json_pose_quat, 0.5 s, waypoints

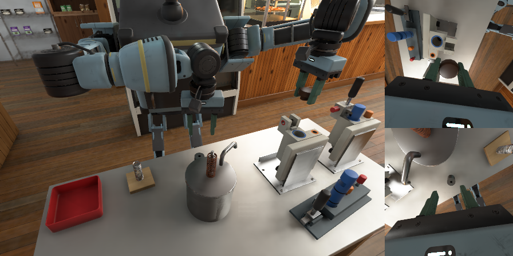R 398 50 176, 0 1 -100, -16 -99 -1, 53. L 403 350 269, 0 0 -100, -98 -18 0, 40. Base. Camera 861 -51 538, -79 13 -60, 16 99 0
{"right": {"position": [0.398, 0.050, 0.176], "rotation": [0.007, -0.997, 0.078, -0.002], "gripper": 0.053}, "left": {"position": [0.403, 0.350, 0.269], "rotation": [0.000, -0.769, 0.640, -0.001], "gripper": 0.040}, "base": [0.000, 0.000, 0.000]}

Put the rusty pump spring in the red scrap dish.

{"right": {"position": [0.480, 0.050, 0.244], "rotation": [0.006, -0.997, 0.078, -0.001]}, "left": {"gripper": 0.030}}
